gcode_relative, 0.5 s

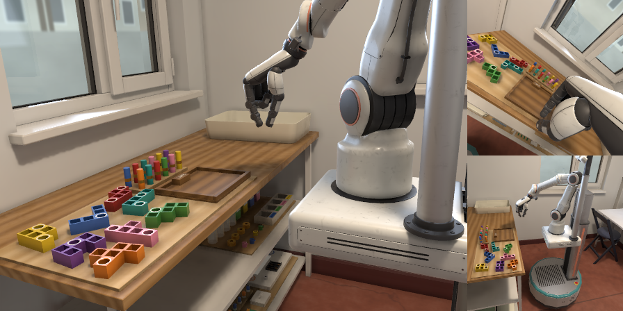R 378 -172 215, 1 0 -100, 100 3 1, 0, tips 21 52 177, 23 81 179, 9 62 106, -14 57 94, -30 55 85. Base. Camera -63 840 426, 46 -85 -27, -89 -46 -5

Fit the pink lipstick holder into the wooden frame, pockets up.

G91 G1 X-0.3 Y-0.6 Z-44.5
